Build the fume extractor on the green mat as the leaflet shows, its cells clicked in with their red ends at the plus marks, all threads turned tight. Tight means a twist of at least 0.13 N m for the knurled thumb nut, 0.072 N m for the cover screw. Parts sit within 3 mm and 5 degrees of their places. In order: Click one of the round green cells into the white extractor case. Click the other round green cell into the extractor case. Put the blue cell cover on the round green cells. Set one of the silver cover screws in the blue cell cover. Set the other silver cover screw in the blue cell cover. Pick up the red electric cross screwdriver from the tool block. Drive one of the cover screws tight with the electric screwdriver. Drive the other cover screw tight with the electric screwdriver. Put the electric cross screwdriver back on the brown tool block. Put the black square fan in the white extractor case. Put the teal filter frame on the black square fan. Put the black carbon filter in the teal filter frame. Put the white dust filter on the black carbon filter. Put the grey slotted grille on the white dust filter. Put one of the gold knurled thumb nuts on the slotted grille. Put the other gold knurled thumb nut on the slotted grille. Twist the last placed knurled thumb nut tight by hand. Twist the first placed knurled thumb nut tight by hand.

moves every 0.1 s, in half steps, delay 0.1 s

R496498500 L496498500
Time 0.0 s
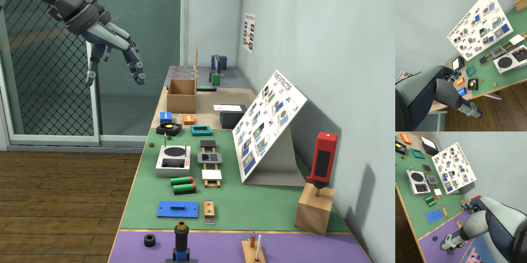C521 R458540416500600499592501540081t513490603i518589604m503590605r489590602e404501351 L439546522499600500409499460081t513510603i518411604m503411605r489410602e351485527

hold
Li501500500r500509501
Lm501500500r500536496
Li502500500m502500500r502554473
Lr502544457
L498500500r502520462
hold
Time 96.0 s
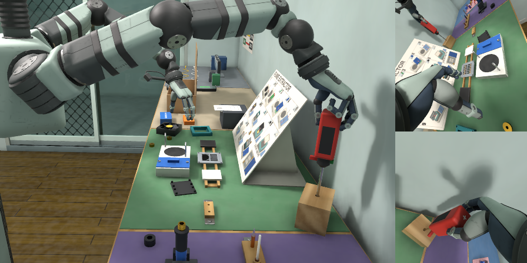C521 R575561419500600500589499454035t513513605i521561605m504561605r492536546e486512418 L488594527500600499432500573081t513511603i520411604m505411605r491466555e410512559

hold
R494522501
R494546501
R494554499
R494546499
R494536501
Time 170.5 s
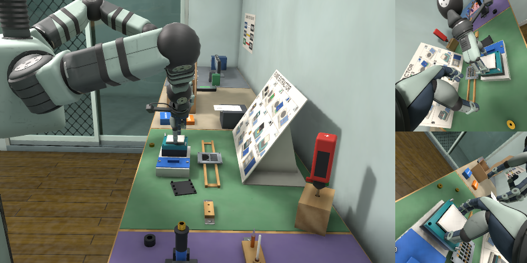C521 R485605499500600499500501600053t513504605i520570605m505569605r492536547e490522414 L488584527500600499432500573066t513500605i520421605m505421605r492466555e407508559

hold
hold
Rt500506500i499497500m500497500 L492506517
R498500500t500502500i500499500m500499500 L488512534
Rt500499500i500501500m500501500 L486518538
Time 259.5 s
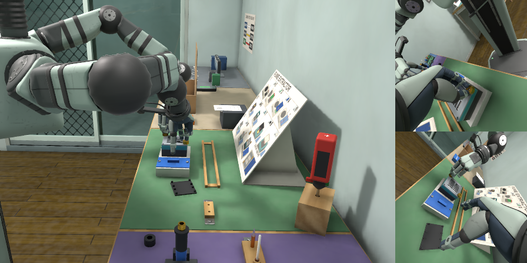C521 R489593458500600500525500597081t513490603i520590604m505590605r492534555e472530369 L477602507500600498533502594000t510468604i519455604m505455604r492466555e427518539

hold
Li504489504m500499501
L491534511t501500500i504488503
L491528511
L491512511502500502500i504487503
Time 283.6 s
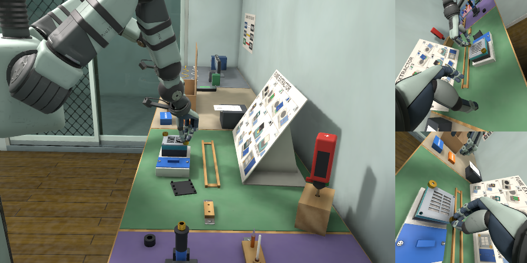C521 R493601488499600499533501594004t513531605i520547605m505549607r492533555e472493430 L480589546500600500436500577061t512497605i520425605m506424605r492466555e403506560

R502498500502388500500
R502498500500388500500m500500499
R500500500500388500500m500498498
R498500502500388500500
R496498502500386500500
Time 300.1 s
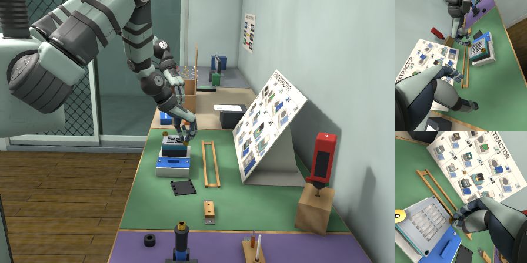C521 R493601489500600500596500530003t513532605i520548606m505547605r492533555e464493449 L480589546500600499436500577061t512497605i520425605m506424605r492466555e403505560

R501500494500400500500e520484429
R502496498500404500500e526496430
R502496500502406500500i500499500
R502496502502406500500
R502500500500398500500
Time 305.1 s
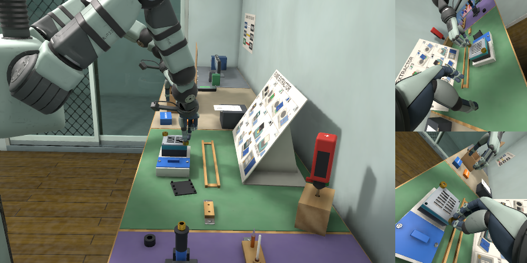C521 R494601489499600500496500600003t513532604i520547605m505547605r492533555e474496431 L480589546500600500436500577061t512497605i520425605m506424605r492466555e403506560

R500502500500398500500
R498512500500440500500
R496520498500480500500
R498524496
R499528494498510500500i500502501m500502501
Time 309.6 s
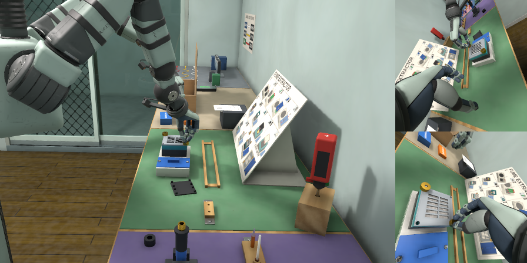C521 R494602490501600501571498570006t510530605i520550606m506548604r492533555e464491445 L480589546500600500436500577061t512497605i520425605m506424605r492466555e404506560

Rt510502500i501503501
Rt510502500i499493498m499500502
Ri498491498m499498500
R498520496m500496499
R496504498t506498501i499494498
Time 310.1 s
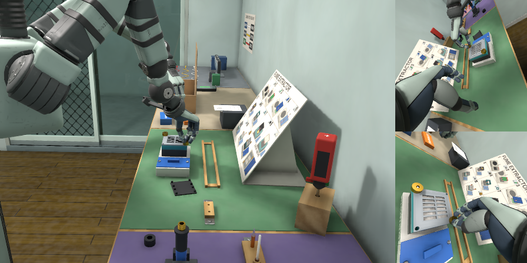C521 R494602489501600501577499564004t514534604i521552607m504550608r492533555e462490447 L480588545500600500436500577061t512497605i520425605m506424605r492466555e404506560

R496490496498494502500i499493498m500497498
R496488496500462502500t505498501i499493498m500497498e518496462
R495492495500428500500t500499500m500497498e545510436
R498494496502410498500t495500500i500501500
R502496496502404498500t494500500m501499499
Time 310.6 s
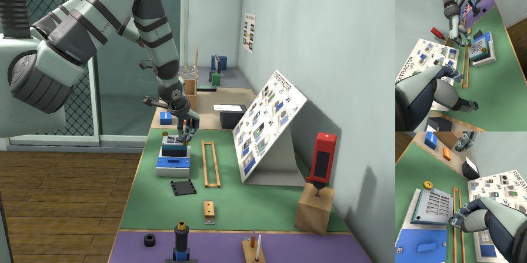C521 R493601489499600499543501590001t518532605i520545605m505546605r492533555e469491436 L480588546500600500436500577061t512497605i520425605m506424605r492466555e403505560

R502500500500402500500t495500500m501501500
R502500502500402500500
R500500502500404500500m500501500
R498500500500412500500
R498510498500444500500
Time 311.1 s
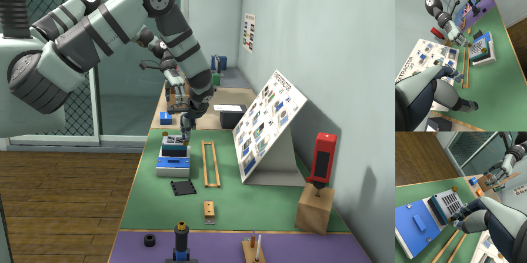C521 R494601489499600499459500591002t513532605i520547605m505547605r492533555e477500434 L480589546500600500436500577061t512497605i520425605m506424605r492466555e403505560

R498520498500478500500
R498522498
R498528496500506500500i500502501m500502501
R499528494498532500500
R501528494496562500500i501505503m500504502
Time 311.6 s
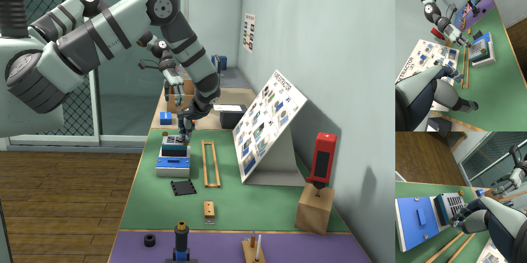C521 R494602490500600502457499590001t511531605i519543604m505545604r492533555e478502434 L480588546500600500436500577061t512497605i520425605m506424605r492466555e404506560

R501528492496578502500
R501528492496580502500i501508503m500504502
R501528490496580502500t504501500m500504503
R501528490496580502500t505501500i502512504
R501528490496580502500t507500500i502513504
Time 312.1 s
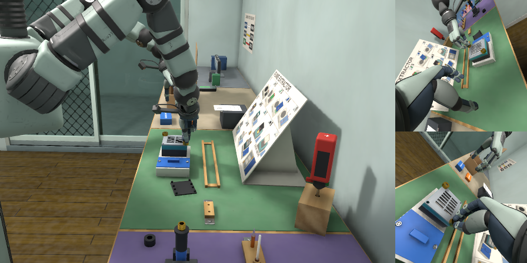C521 R493602490500600501524499597000t508532604i519541603m505547604r492533555e473495433 L480589546500600500436500577061t512497605i520425605m506424605r492466555e404506560

R499528488496580502500i503514504m500504503
R499528488496580502500t509501500i503515504m500504504
R499528488498576502500i503516504
R499528488498550502500t508502500i503516504m500502504
Ri501504501
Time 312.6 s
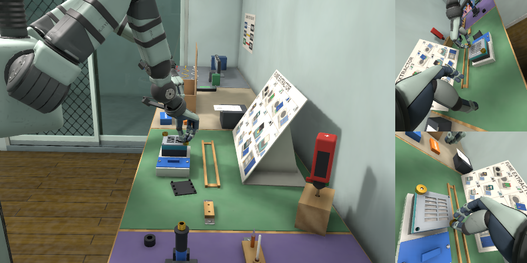C521 R494602490501600501575498566009t511531604i521556607m506549606r492533555e463491447 L479589546500600499436501577061t512497605i520425605m506424605r492466555e404506560

Ri499493498
Ri499491498m499497499
R498522496m499495498
R498506496t503499502i499494499
R498490496498496500500t503498502i498494498m500495497
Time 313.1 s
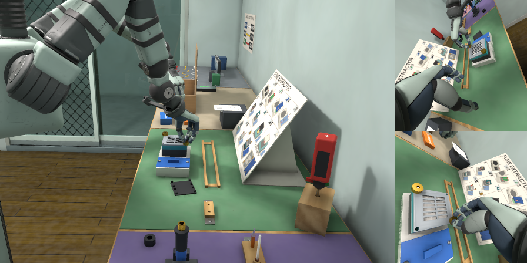C521 R494602489500600500577500564005t515533604i521551606m505550608r492533555e462490446 L480589546500600500436500577061t512497605i520425605m506424605r492466555e404506560

R496488496500464500500t502498501i498493498m500495497e514494466
R495492495500430500500t500499501e543508437
R498494496502412500500t496500500i500501500
R498496498502406498500
R500498500502404498500t497500499m501501500
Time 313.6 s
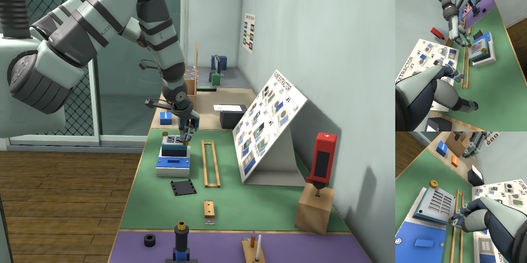C521 R494601489499600500528501596001t514532605i520546605m505546605r492533555e471492433 L480588546500600500436500577061t512497605i520425605m506424605r492466555e403505560

R502500502500402500500
R502500502500402500500
R500500500500408500500m500501500
R498508498500440500500
R496518498500476500500
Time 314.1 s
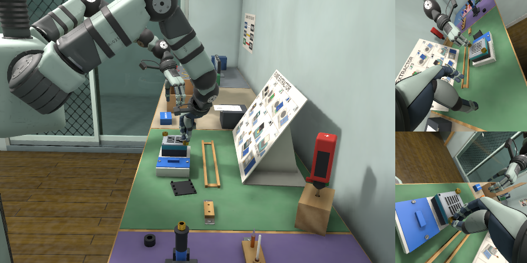C521 R494602489499600500452500588003t513531605i520547605m506547605r492533555e478501435 L480589546500600500436500577061t512497605i520425605m506424605r492466555e403505560

R496522498
R498526496498504500500
R499528494498530500500i501503502
R499528492498560500500t500501500m500503502
R501528492496576502500i501506503
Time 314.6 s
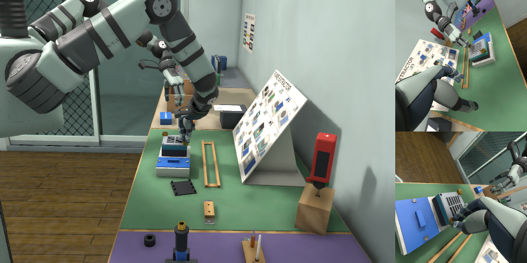C521 R494602490500600502468498595001t511530604i519542603m505546604r492533555e478500433 L480588546500600500436500577061t512497605i520425605m506424605r492466555e404506560

R501528490496580502500t502502500
R501528490496580502500i502509504m500503503
R501528490496580502500t505501500i502511504m500503503
R499528490496580502500i503513504
R499528488496580502500t508501500i503515504
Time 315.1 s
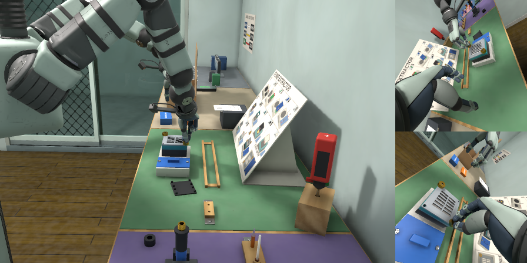C521 R493602490501600502536498593000t508531604i519540604m505547604r492533555e472494435 L480589546500600500436500577061t512497605i520425605m506424605r492466555e404506560

R499528488496580502500i503516504m500503503
R497528488496576502500t508502500i503517504
R499528488498552502500t508502500i503516504m499502503
Ri503511503m499501504
Rt508503500i499495499m499501504
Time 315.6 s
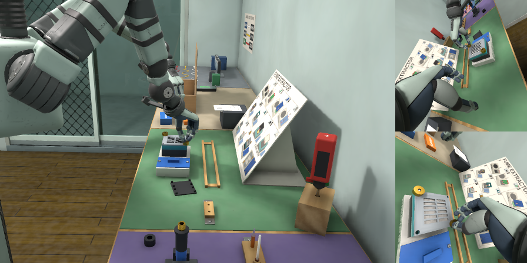C521 R493602490501600501576498565009t512532604i522557608m505551607r492533555e462490447 L480589546500600499436501577061t512497605i520425605m506424605r492466555e404506560

Ri498491498
R498522496498502502500i498492498m500496499
R498508498i499494498m500496498
R498492496498498502500t502499501i499493498m500495497
R496488496500468500500t502499501m500495497e512494466
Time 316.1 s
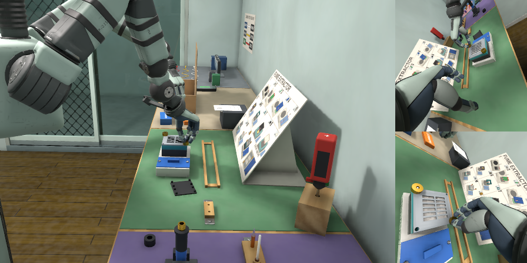C521 R494602489499600500576501565003t516532605i520548606m505549607r492533555e462490446 L480589546500600499436500577061t512497605i520425605m506424605r492466555e404506560

R495490495500432500500t501499501i499496499m500497497
R498494496502412500500t497499500i500499500m500497497
R500496496502406498500t496500499i500501500
R502500498502404498500i500502500m500501500
R502500502500404498500t498500500
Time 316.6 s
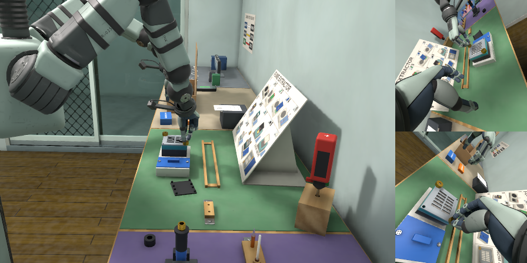C521 R494601489499600500512500599001t513532604i520546605m505545604r492533555e473494432 L480588546500600500436500577061t512497605i520425605m506424605r492466555e403505560

R502500502500404500500
R498500500500406500500
R498508498500434500500
R498518498500472500500
R496522498
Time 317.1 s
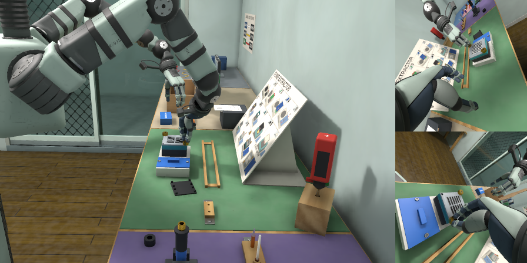C521 R494602490499600500450499587002t513532605i519546604m505546604r492533555e478502435 L480589546500600500436500577061t512497605i520425605m506424605r492466555e403505560

R498526496498504500500m501501501
R499528494498528500500i501503502
R501528494496556502500
R501528492496574502500t501501499i501505503m500503502
R501528490496580502500i501507503m500503502
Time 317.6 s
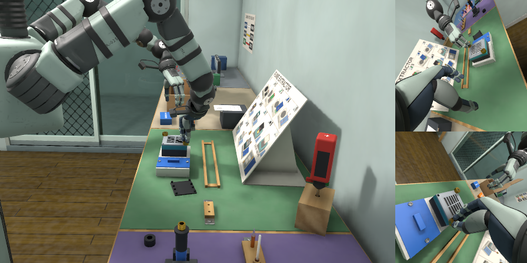C521 R494602490500600501479499598000t510531605i519542604m505546604r492533555e477499433 L480588546500600500436500577061t512497605i520425605m506424605r492466555e404506560

R501528490496582502500t503501499i502509503
R501528490496580502500t504501500i502511504m500503503
R499528488496580502500t506501500i502513504
R499528488496580502500i503514504
R499528488496580502500t508502500i503516504
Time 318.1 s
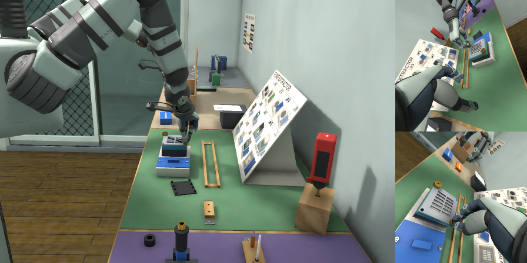C521 R493602490500600502547498588001t509531604i519541604m506547604r492533555e470493437 L480589546500600500436500577061t512497605i520425605m506424605r492466555e404506560

R499528488496578502500i503516504
R498528486496554502500t508503501i503516504m500502504
R498528486496526502500i501502500m499502504
Rt509504500i499493498m499502504
R496526486t509504500i498491498
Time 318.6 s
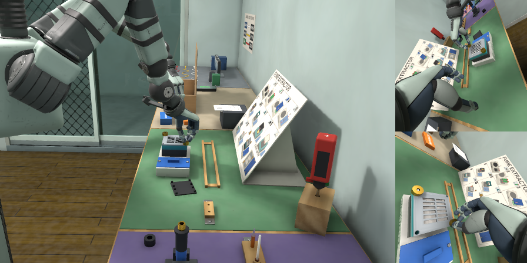C521 R494602489501600500577499564006t513533604i521553606m505551608r492533555e462490447 L480588546500600500436500577061t512497605i520425605m506424605r492466555e404506560

Rt507501500m500498500
R498510496i499496499m500496498
R496494496498498500500t504499501i499495499m500496498
R496490496500470500500t503499500m500495497e511494471
R495492495500436500500t502499500i499496499
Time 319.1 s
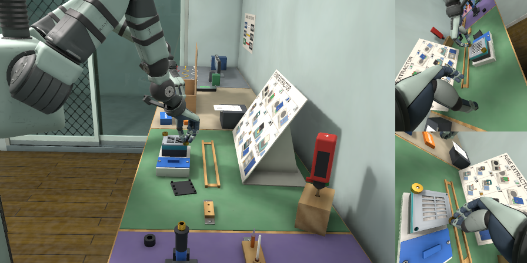C521 R494602489500600499571501570003t518533605i520547606m505549607r492533555e462489444 L481589546500600499436500577061t512497605i520425605m506424605r492466555e404506560

R497494494502414500500t497499500m500497498
R500496496502406500500t495499500i500501500m500496497
R504498498502402498500m500499499
R502498502500402498500
R500500502500404500500
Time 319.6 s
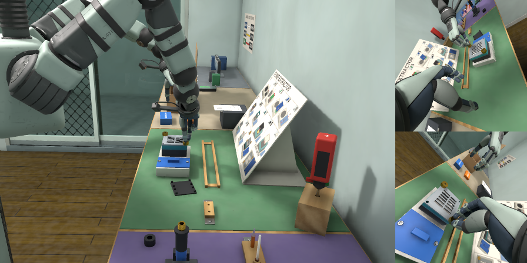C521 R494601489500600500496500600002t513532605i520547605m505546605r492533555e474496432 L480589546500600500436500577061t512497605i520425605m506424605r492466555e403506560

R500500502500406500500m500501500
R498500498500432500500
R498498498500468500500
R496498498
hold
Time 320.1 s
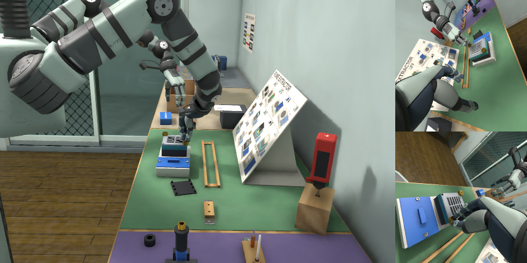C521 R494601489500600500450500586002t513532605i520547605m505547605r492533555e478501435 L480589546500600500436500577061t512497605i520425605m506424605r492466555e403505560

hold
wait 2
R498500500
R496500500
hold
hold
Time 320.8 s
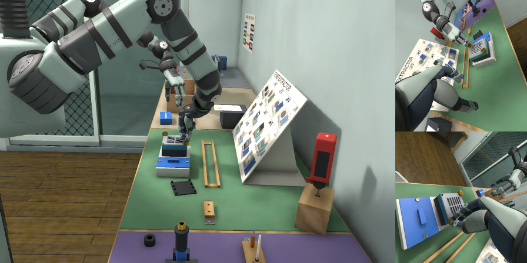C521 R494601489499600500450500587002t513532605i520547605m505547605r492533555e478501435 L480589546500600500436500577061t512497605i520425605m506424605r492466555e403505560

hold
R500510498
R500520498
R498524498
R500530496498506500500
R501530494498532500500
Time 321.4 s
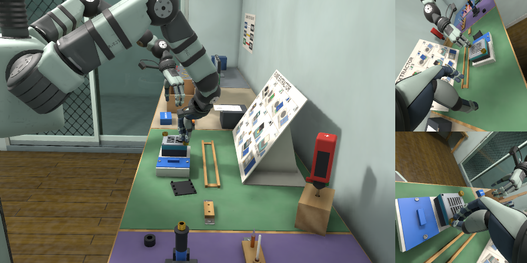C521 R493602490500600501451499587001t513531605i519544604m505545604r492533555e479503435 L480588546500600500436500577061t512497605i520425605m506424605r492466555e403506560

R501530492496562500500i501504502m501502502
R501530492496578502500t501501500i501505503m501503502
R501530490496580502500i501507503
R501530490496580502500t504501500i502509503
R501530490496580502500i502511503
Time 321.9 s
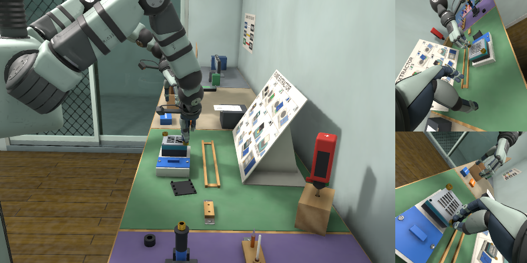C521 R493602490500600501511499599001t507531604i519541603m506547604r492533555e474496433 L480589546500600500436500577061t512497605i520425605m506424605r492466555e404506560

R499528488496580502500t508502500i503512504m500502503
R499528488496576502500t510502500i503514504
R499528488496548502500t510502500i503514504
R499528488496520502500t509502500i503515504m499499501
Rt510501500i503516504
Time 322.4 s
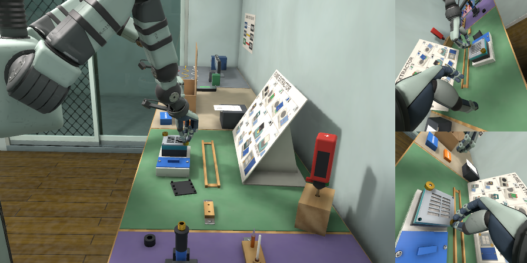C521 R493602490501600501557498582002t510532604i519543603m506550607r492533555e468492440 L480589546500600500436500577061t512497605i520425605m506424605r492466555e404506560

R501528490i503516505m499497500
R501524490t509499500i502519504m499498499
R501504490t509495500i503524503m499501498
R501478488496500502500t505490500i503529502m499506498
R497454476498494500500t497488501i500523500m499509498
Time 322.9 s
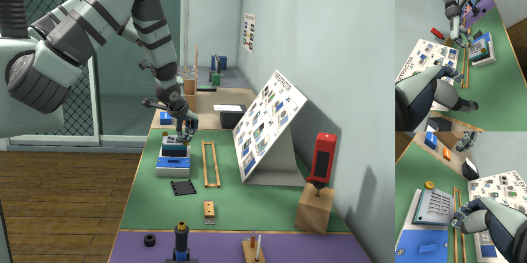C521 R493601489500600500557501582018t520528604i522564607m505553606r492533555e466490439 L481589546500600499436500577061t512497605i520425605m506424605r492466555e404506560

R491438457500486500500t493488501i498503499m500512499
R488444431500478500500t494488500i498498499m501511500
R488458415500474500500t496489500i499499500m501510500
R491470406500470500500t498488500i500505500m501510500
R491478408500468500500t499490500i500507500m500509500
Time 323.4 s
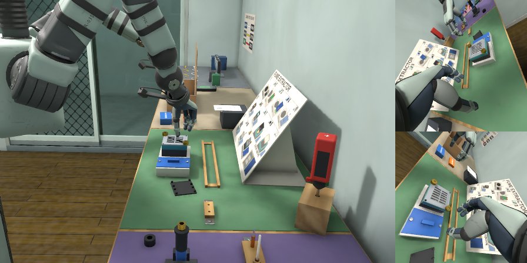C521 R491588471500600500540500591047t513510605i520570606m505569605r492533555e460482415 L480588546500600500436500577061t512497605i520425605m506424605r492466555e403506560

R491486423500472500500
R489492441500480500500m500503500
R492496467500488500500
hold
hold
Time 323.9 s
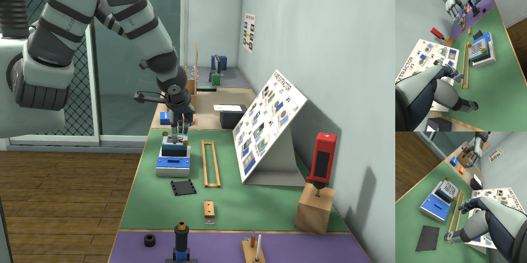C521 R490586459500600501525499597059t513504605i520575606m505575605r492533555e457483401 L480588546500600500436500577061t512497605i520425605m506424605r492466555e403506560

hold
R498500500
hold
hold
hold
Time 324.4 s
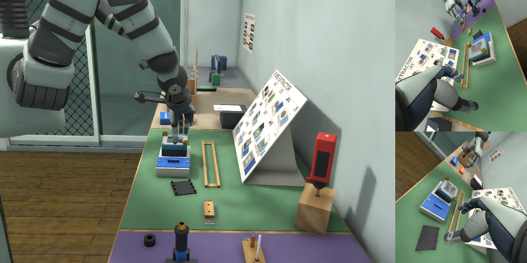C521 R490587459500600500525500597059t513504605i520575606m505575605r492533555e457483401 L480589546500600500436500577061t512497605i520425605m506424605r492466555e403506560

hold
hold
hold
hold
hold
